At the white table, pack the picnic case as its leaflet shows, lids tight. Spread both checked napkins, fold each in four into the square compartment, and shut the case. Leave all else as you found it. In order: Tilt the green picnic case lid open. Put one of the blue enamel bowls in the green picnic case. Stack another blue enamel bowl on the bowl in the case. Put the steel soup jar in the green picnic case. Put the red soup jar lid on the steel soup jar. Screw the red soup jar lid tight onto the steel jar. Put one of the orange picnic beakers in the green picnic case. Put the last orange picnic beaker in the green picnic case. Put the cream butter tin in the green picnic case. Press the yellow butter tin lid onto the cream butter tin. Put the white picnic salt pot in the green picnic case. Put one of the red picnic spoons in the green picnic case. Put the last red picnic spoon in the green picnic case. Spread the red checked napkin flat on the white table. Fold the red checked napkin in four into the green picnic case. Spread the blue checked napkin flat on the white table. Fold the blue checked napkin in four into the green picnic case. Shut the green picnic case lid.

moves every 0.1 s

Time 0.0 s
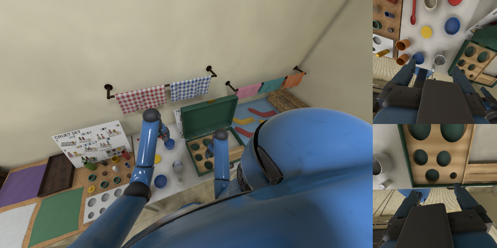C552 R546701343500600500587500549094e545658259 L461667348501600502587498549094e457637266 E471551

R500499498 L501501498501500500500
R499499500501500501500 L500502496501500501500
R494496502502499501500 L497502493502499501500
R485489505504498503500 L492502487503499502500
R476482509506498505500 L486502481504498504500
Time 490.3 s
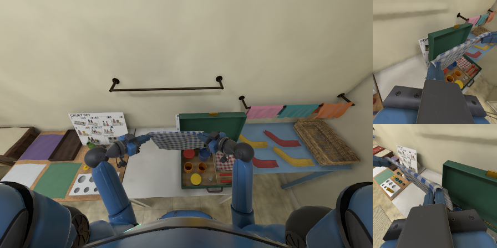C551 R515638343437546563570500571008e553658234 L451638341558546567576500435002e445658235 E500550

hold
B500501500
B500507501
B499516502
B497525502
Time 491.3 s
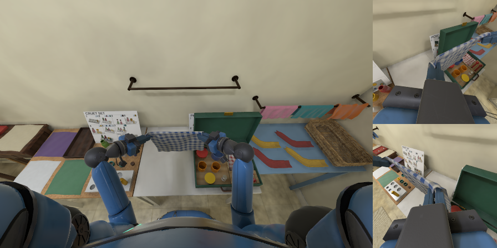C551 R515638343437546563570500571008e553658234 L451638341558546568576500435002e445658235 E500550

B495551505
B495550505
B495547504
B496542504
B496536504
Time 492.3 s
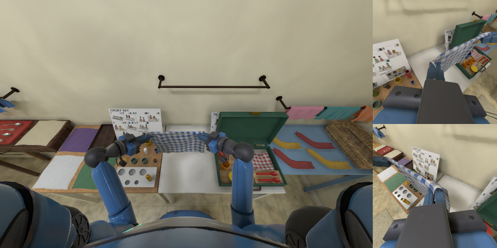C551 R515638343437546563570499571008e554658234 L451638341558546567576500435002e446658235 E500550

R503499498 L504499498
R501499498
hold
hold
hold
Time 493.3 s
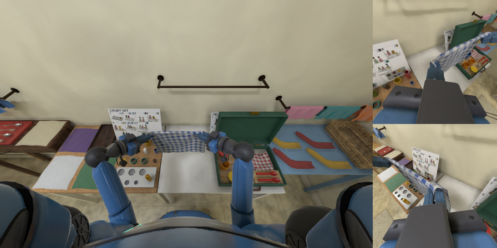C551 R515637343437546563570500571008e552658234 L451638341558546568576500435002e445658235 E500550

hold
hold
hold
hold
hold
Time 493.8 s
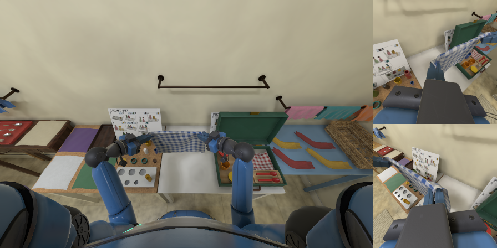C551 R515637343437546563570500571008e553658234 L451638341558546568576500435002e445658235 E500550

hold
hold
hold
hold
R501504501499500500500 L500503502499500500500
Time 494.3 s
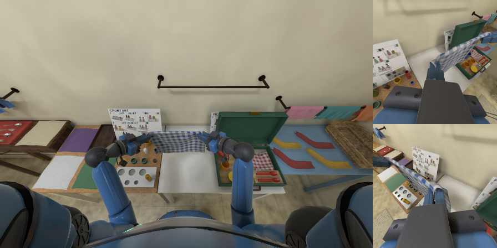C551 R515637343437546563570500571008e553658234 L451638341558546568576500435002e445658235 E500550

R503507506497501500500 L501506507498500501500
R505510514495502499500 L502509514495500501500
R506514520493503499500 L503512520493499501500
R506517523492503499500 L504515523492499501500
R506518524491503499500 L504516524492499501500
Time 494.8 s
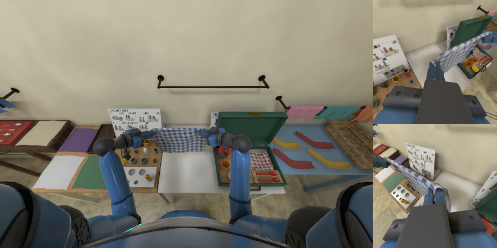C551 R517643352440553560573506568008e553658244 L453643350557554563576495435002e442657245 E500550

R506517523491503498500 L504515524492499501500
R507516522491503498500 L504514523492499501500
R506516522491503499500 L504515522492499502500
R506517523491503499500 L504516523492499502500
R506516523491503498500 L503516524492498501500
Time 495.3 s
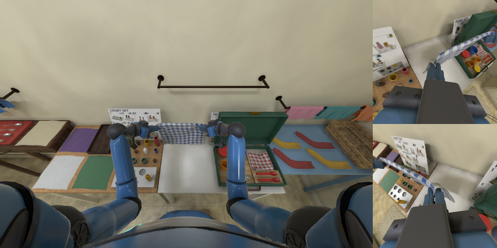C551 R521652366444564552577516562008e553655260 L456651365554564554577487438002e439655260 E500550

R506515524491503498500 L503515524491498501500
R505515524491502499500 L503515523490498502500
R505515523491502499500 L503514523490497502500
R506515522490503498500 L504515523491497502500
R506515521490503498500 L504516522491497502500
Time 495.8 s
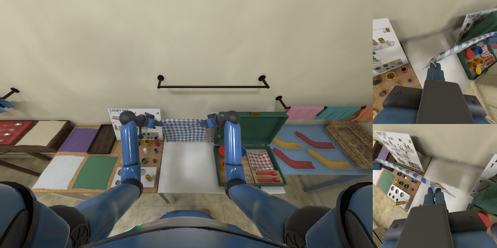C551 R523661380448575541580525555008e553649275 L459660379551575543580478444002e439649275 E500550

R505515519490502498500 L503515520490497502500
R505517517490502498500 L504515518490497502500
R505519513491503498500 L503519515491497502500
R504519510493503499500 L503520512492497503500
R504517507494502499500 L502518508493497503500
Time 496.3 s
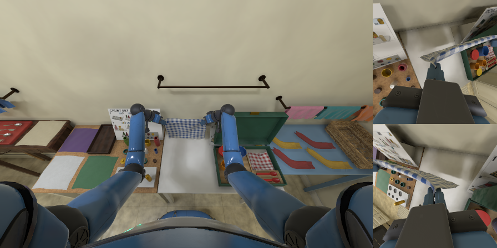C551 R526674389451583527583534545008e553642288 L461672389545584528583471453002e441642287 E500550

R504514504495502498500 L502516505494497502500
R504511497497502498500 L502514499496498502500
R503509489498502499500 L502511492497498502500
R502507485498502499500 L501508486498498501500
R502505483499502499500 L501506483499498501500
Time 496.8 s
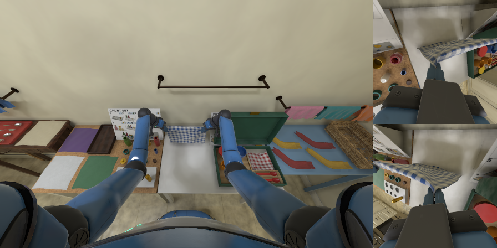C551 R527688384454588514585539537008e553642287 L463687385542589515586466461002e442641288 E500550

R502504484499501499500 L501505484499498502500
R502506485498501499500 L501506485498498502500
R502507485498502499500 L501507485497498501500
R502507485497502499500 L501508484497498501500
R502507485497501499500 L501508484497498502500
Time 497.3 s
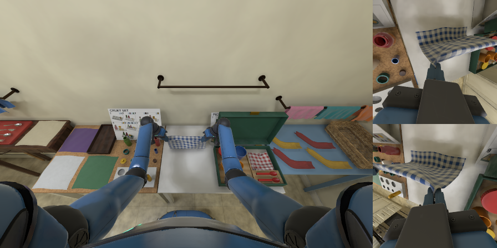C551 R528702370456590502586542528008e553646281 L464701371540592502588463470002e443645282 E500550

R502508484497501498500 L500508484497498502500
R501508483497502498500 L500508484497499502500
R501508483497502499500 L500508483497498502500
R501508484497502499500 L500508483497498502500
R501508483497501499500 L501509482497498501500
